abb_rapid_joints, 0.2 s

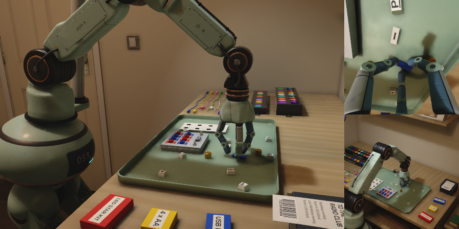R joints -1 40 83 -1 48 16, 558 13 25, 0 0 -100, 97 -25 0, 30, tips 0 -23 147, 20 12 147, -20 11 147. Torso joints 258. Base. Camera 644 -768 352, -32 91 -27, 95 32 -4
MoveAbsJ [-1.4,40.1,83.2,-0.6,48.1,16.1], vmax, fine, tool0;
g_MoveTo 30.2;
Set_thumb [0.0,-23.3,146.7];
Set_index [20.1,11.6,146.6];
Set_middle [-19.8,11.5,146.8];
Set_torso [257.7];
Set_base [0.0,0.0,0.0];

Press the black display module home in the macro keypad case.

MoveAbsJ [-1.4,39.1,83.1,-0.6,49.2,16.6], vmax, fine, tool0;
g_MoveTo 38.2;
Set_thumb [0.0,-27.6,146.5];
Set_index [23.1,14.1,147.1];
Set_middle [-23.1,14.1,146.6];
Set_base [-0.1,0.2,0.0];
